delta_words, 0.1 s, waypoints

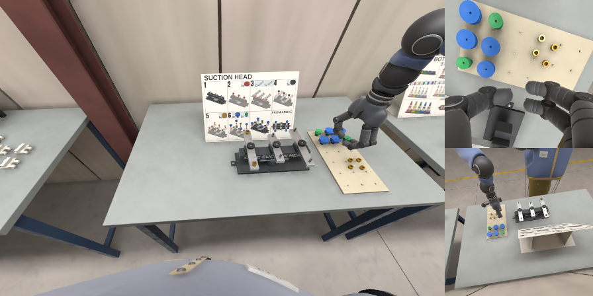R 470 461 437, 0 100 0, 29 0 -96, 17, tips 0 -21 159, 15 19 160, -15 19 160. Base. Camera 577, 0 75 66, 100 1 0

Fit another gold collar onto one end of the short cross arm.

R right 92 down 47 near 15 ccw 26 tipright 1 close 1t500501500i500500500m500500499 B500500500
